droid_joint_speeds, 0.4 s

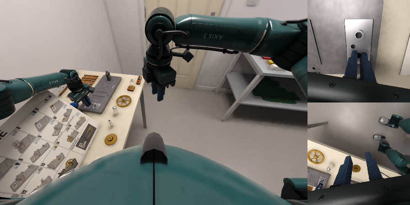R joints 97 19 -88 103 -82 93 -34, 395 -13 293, -1 1 -100, -88 -47 1, 28. L joints 75 40 -105 46 -81 64 -108, 562 403 36, 0 -1 -100, -92 40 0, 8. Torso joints 489. Base. Head 0 50. Camera 106 0 593, 64 0 -77, 0 -100 0

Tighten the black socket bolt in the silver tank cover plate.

[0.00, 0.00, 0.00, 0.00, 0.00, 0.00, 0.00, 0.75, 0.01, 0.01, -0.02, 0.02, 0.01, -0.02, 1.66, 0.79, 0.000, 0.000, 0.000, 0.000, 0.00, 0.00]
